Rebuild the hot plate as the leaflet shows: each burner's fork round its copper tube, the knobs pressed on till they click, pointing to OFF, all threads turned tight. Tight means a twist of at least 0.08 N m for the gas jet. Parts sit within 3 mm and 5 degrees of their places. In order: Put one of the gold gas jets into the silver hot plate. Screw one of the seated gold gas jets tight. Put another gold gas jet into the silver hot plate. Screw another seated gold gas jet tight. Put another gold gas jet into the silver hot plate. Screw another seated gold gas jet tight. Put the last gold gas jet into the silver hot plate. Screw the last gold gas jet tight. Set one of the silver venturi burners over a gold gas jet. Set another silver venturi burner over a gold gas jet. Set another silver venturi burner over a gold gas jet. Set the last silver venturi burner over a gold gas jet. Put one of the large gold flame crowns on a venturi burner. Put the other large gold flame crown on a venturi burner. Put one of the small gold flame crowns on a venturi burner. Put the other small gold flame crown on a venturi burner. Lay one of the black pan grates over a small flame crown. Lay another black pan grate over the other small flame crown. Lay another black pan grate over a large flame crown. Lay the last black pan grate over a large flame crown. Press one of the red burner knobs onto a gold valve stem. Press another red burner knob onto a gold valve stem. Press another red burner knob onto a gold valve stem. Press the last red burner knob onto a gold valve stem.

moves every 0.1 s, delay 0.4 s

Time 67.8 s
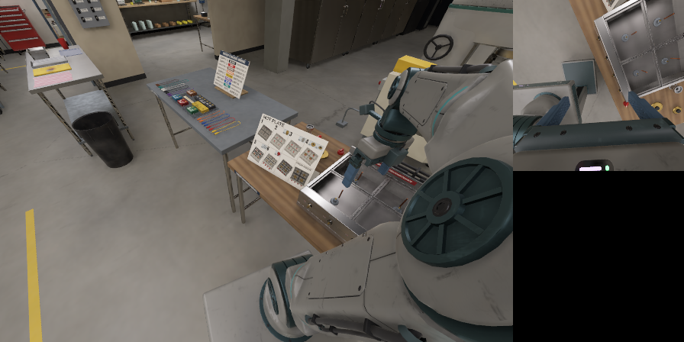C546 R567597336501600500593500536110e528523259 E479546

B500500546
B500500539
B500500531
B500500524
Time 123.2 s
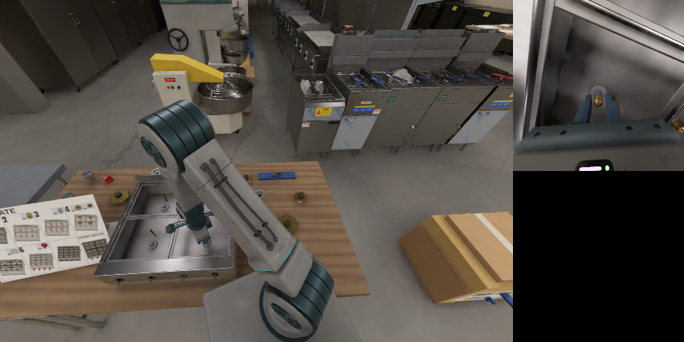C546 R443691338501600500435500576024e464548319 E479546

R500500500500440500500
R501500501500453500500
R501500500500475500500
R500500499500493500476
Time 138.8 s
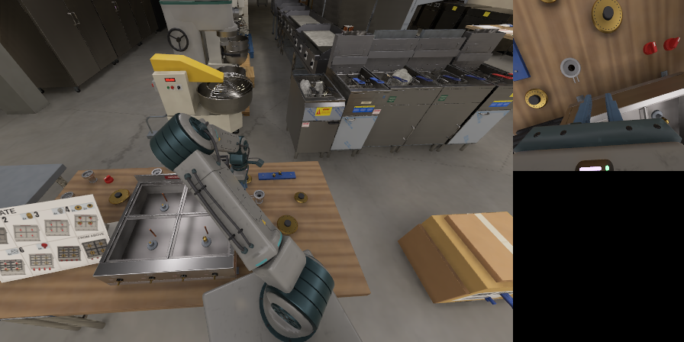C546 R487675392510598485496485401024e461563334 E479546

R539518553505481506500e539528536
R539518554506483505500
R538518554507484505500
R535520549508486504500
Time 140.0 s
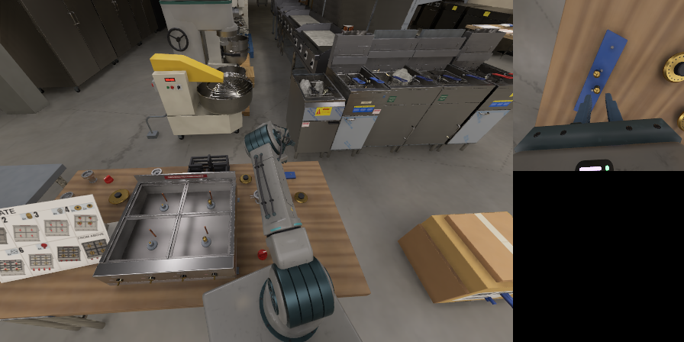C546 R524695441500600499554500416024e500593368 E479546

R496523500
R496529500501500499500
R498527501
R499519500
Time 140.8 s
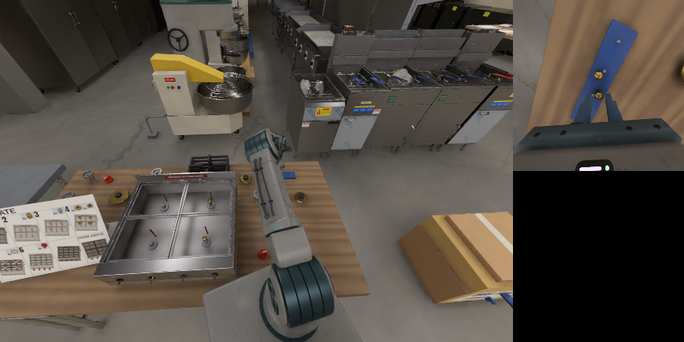C546 R522707441501600501554500416024e500600370 E479546

R500500500500500500475
hold
R500500500
hold
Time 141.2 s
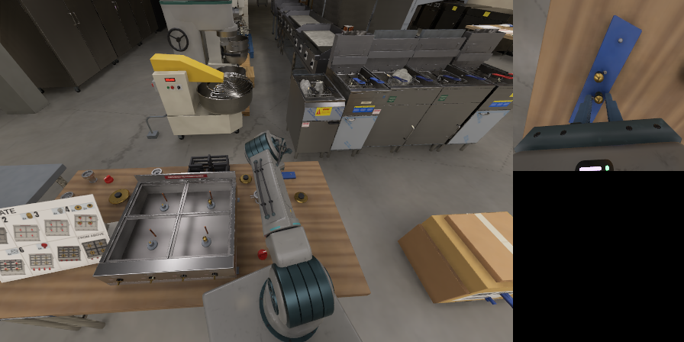C546 R522709441501600501554500416024e500601370 E479546

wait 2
R493487498499494500500
R483474496499486501500
R467468494499474501500
R456472491499464501500e478475489
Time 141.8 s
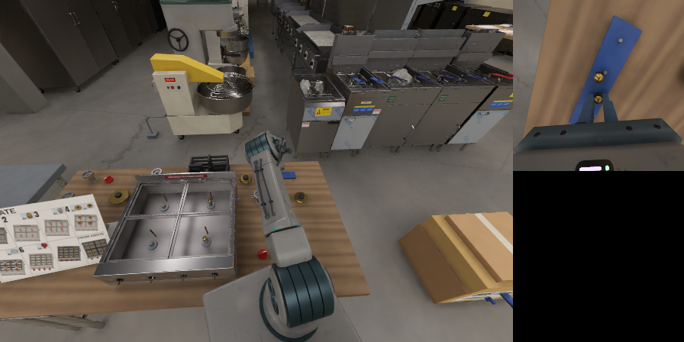C546 R522709441501600501554500416015e500601370 E479546

R449475490499458500500e476476487
R447475489499457501500e478477487
R449475489499457501500e482478487
R450476489499457501500
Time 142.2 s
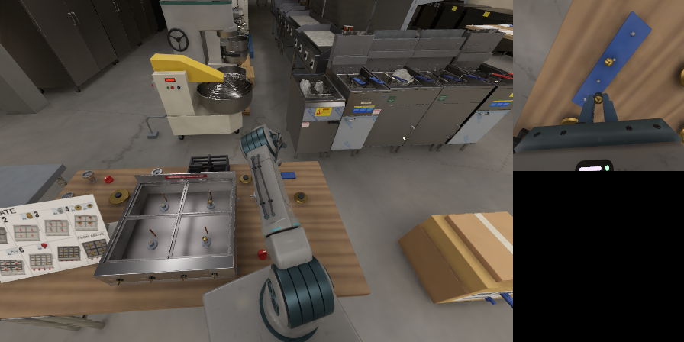C546 R511698439499600499578500437015e494592367 E479546

R449476489499457501500
R449475488499457502500
R449475487500457502500
R450475486500457502500
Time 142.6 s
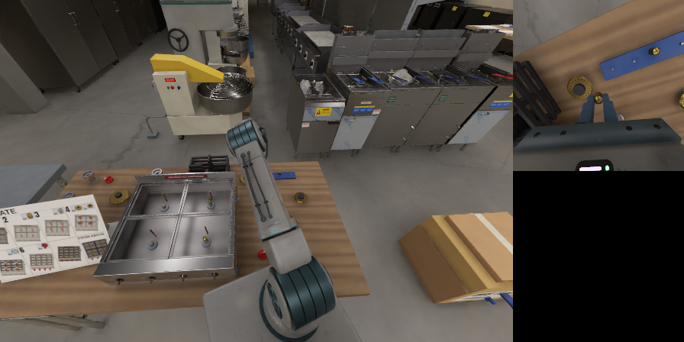C546 R490689435499600498600501492015e486583361 E479546

R451476484500457501500
R452475484500457501500
R453476482500457502500
R453475480499456502500
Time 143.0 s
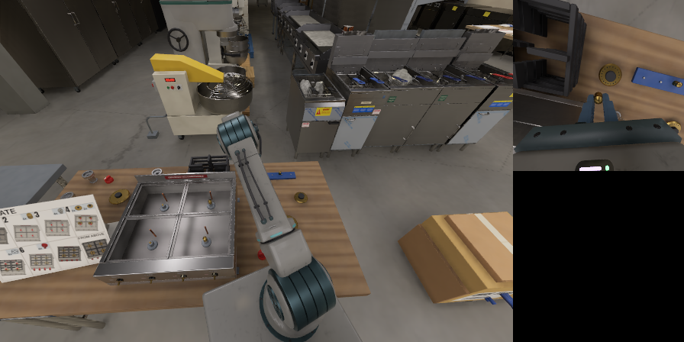C546 R472680430499600496590503544015e482578358 E479546

R454476478499456502500
R454476478500457502500
R455476476501457502500e487490485
R456475475500457502500
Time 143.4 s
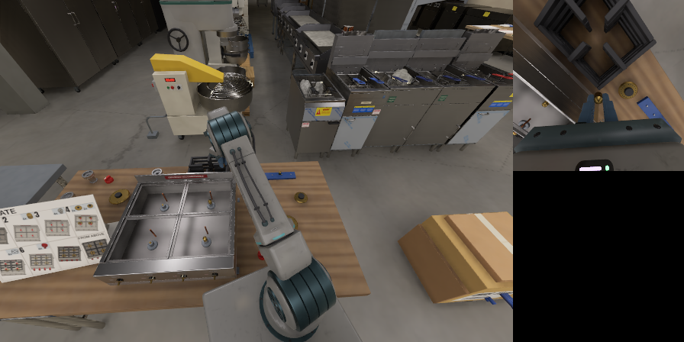C546 R450669423500600495542505591015e477571351 E479546

R456476472500457502500
R457475473500457502500
R458476471501457502500
R459477470500457501500
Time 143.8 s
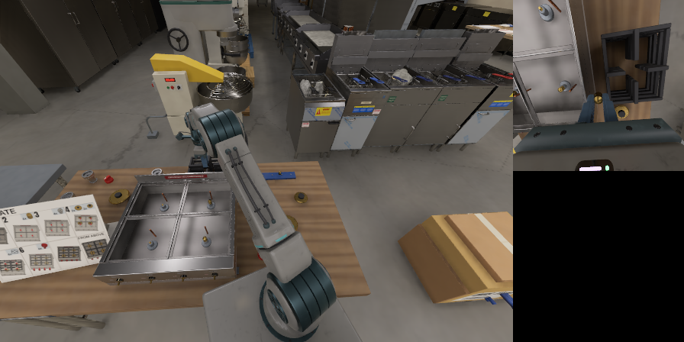C546 R432659414500600495482505598015e472567346 E479546

R459479469500457502500
R459481470500457502500
R460485470501457502500
R461490470501457502500
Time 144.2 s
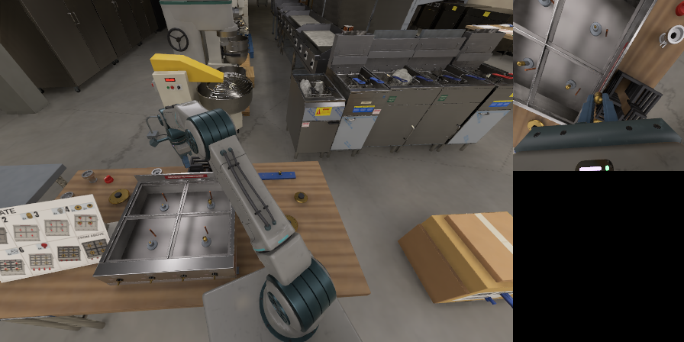C546 R415650403501600496430504571015e468564341 E479546

R462498471501456502500
R465509474501457501500
R472529479501461501500
R479548485501467501500
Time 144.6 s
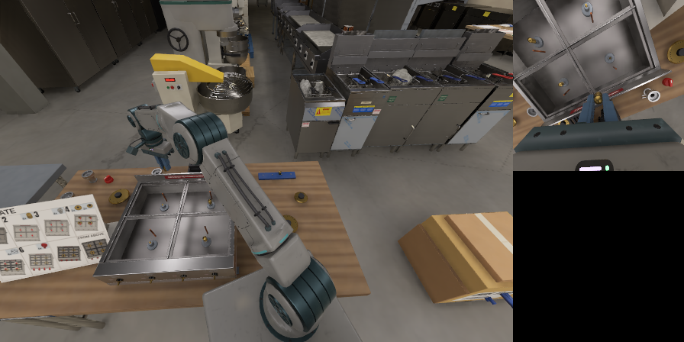C546 R398644391502600497402502518015e463565337 E479546

R489561492500475501500
R496565498500482501500e489528508
R500563500500488501500
R500555500501492501500
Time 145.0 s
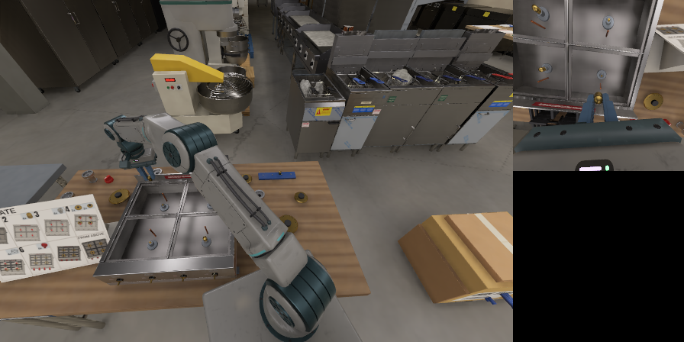C546 R387651383502600499405501469015e458569336 E479546

R500533500
R500513500
R500500500500500500500
hold
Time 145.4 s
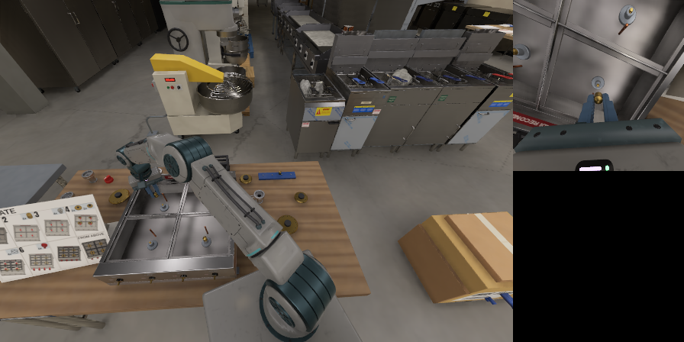C546 R385676381501600499415501447015e454581339 E479546

hold
hold
hold
hold
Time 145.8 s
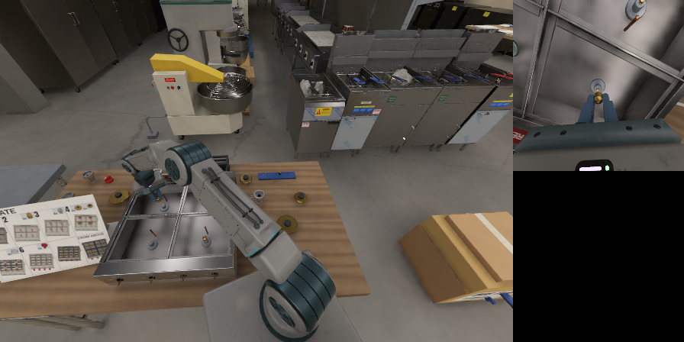C546 R385682381501600499416501445015e452585340 E479546

R500499500
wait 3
R501506501
R501513501501499500500
R501517502
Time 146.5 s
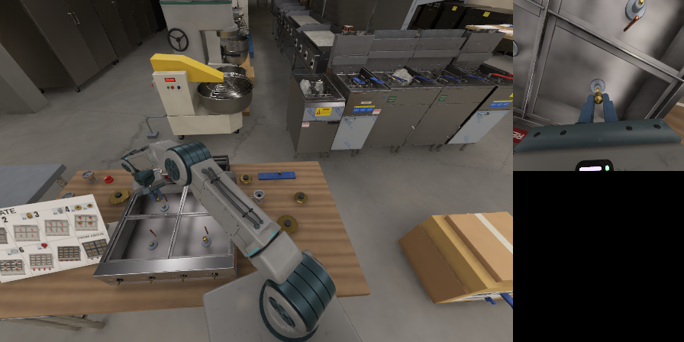C546 R385682381501600499416501445015e452585340 E479546

R501514501501500501500
R501512501
R501510501
R500509500
R500506500500502500500
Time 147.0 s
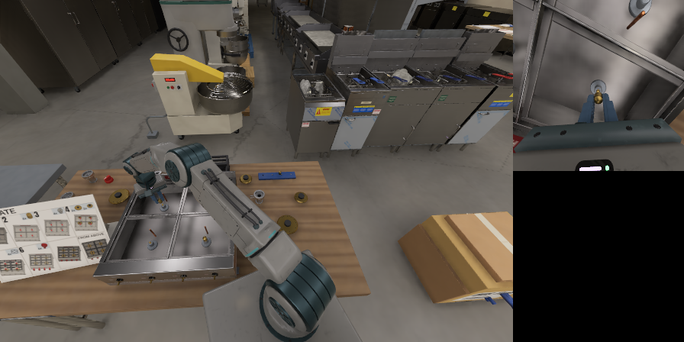C546 R385687382501600500417501445015e452588341 E479546

R501504500500516500500
R501502500499529500500
R501499500499525500500
R501496500
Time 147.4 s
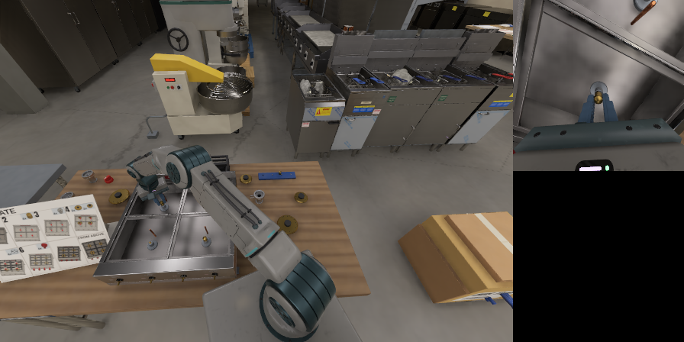C546 R385690382501600501416501445015e451590341 E479546

R501495500
hold
hold
R501498500
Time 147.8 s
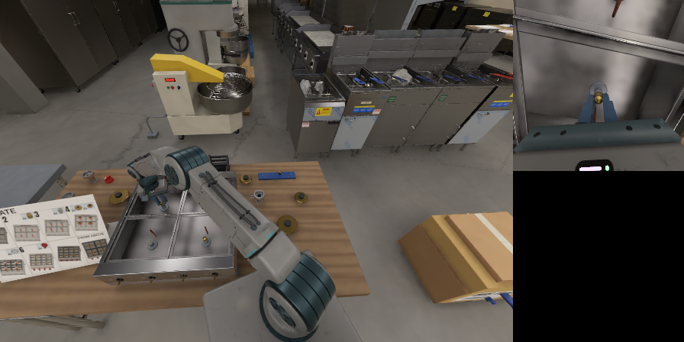C546 R386690382500600500404500471015e451589340 E479546

R500501500500504500500
R500501500500524499500
R500501500500545499500
R500501500500557500500
R500501500500560500500
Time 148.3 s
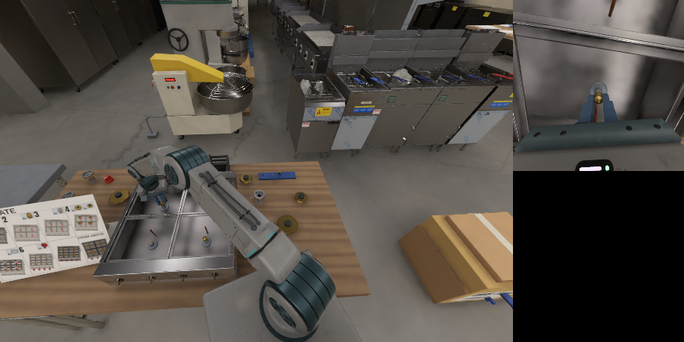C546 R386690382500600500404500473015e450589340 E479546

R499502500500560499500
R498502500500560499500
R497501500500560499500e489501484
R497501500501561500500
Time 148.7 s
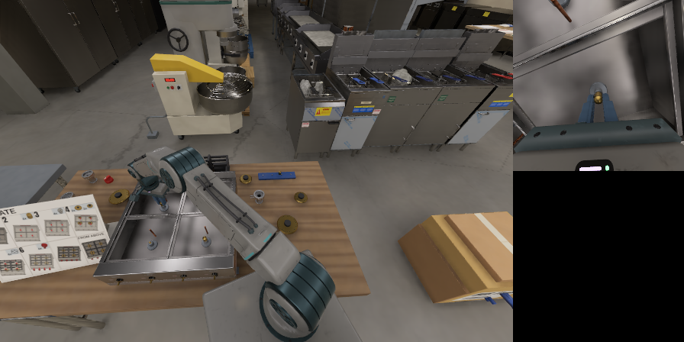C546 R386691382500600500409501541015e448589337 E479546

R496501501501561500500
R496502501501561500500
R496502502501560500500
R496502502501560500500
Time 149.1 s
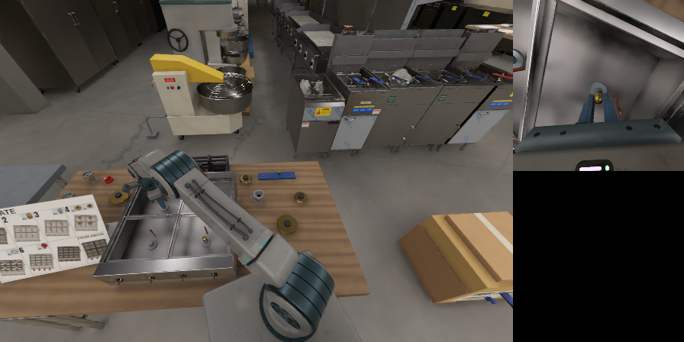C546 R386691382501600499469501595015e443588332 E479546

R496502503501560501500
R496502503501561501500
R497502504501561501500
R498502504501561500500
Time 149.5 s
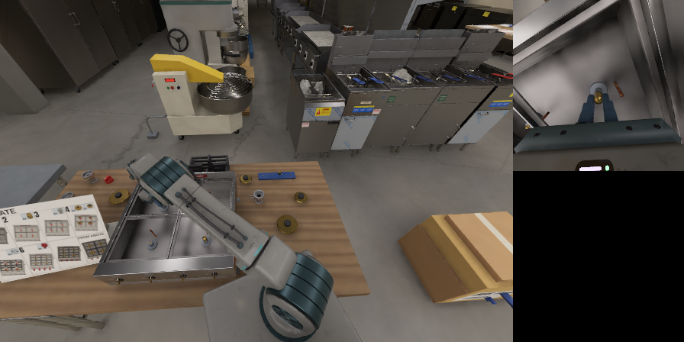C546 R386691381502600499550500587015e440590328 E479546

R498502504501560500500
R498502504501560500500e491508488
R499502504501560500500
R499502504501561499500
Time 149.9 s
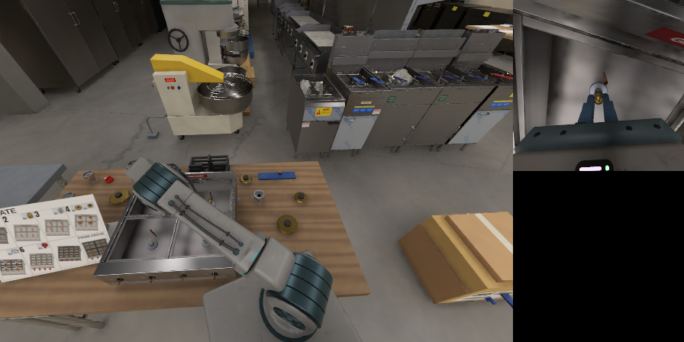C546 R386690381501600499598499520015e438591324 E479546

R499502503501561499500
R500502503501561499500
R500502503501560499500
R500502503501560499500
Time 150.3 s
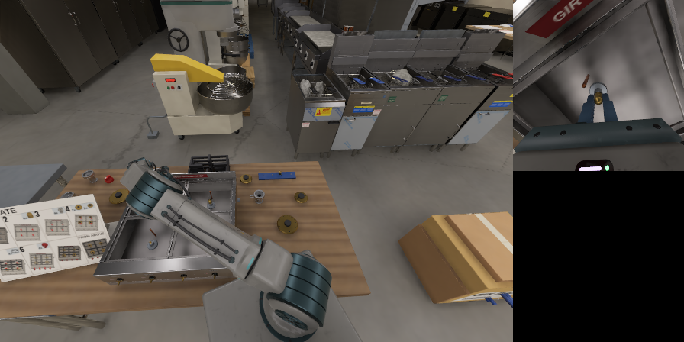C546 R386690381500600499581499441015e435593320 E479546

R501502503501560499500
R501502502500561499500e494510491
R501502502500561499500
R501502502500557499500
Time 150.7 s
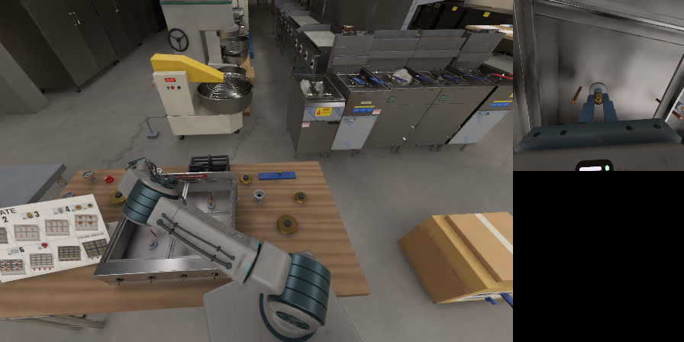C546 R385690381500600499511499401015e433595317 E479546

R501502501500537499500
R501502501500516499500
hold
hold
